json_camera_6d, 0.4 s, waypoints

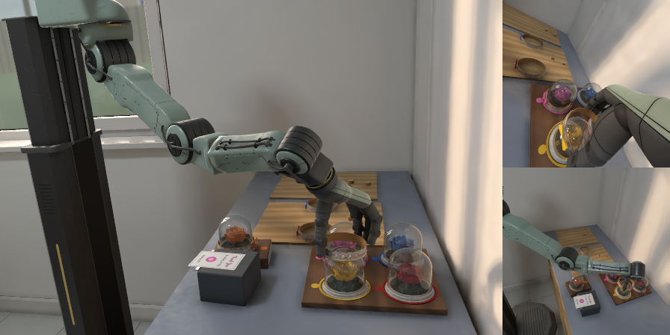R 195 159 952, 7 96 27, 83 -21 51, 96, tips 20 -1 149, 27 113 150, 5 114 150, -16 109 145. Base. Camera 550, -8 -96 -27
{"arm": {"position": [0.195, 0.159, 0.952], "rotation": [-0.549, -0.192, 0.814, 0.833, -0.207, 0.513], "gripper": 0.096, "thumb": [0.020, -0.001, 0.149], "index": [0.027, 0.113, 0.150], "middle": [0.005, 0.114, 0.150], "ring": [-0.016, 0.109, 0.145]}, "base": [0.000, 0.000, 0.000]}

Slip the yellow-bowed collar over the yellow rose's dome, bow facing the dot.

{"arm": {"position": [0.200, 0.185, 0.960], "rotation": [-0.547, -0.186, 0.816, 0.834, -0.206, 0.512], "gripper": 0.094, "thumb": [0.020, 0.000, 0.149], "index": [0.027, 0.112, 0.150], "middle": [0.005, 0.113, 0.150], "ring": [-0.016, 0.108, 0.145]}, "base": [0.000, 0.000, 0.000]}
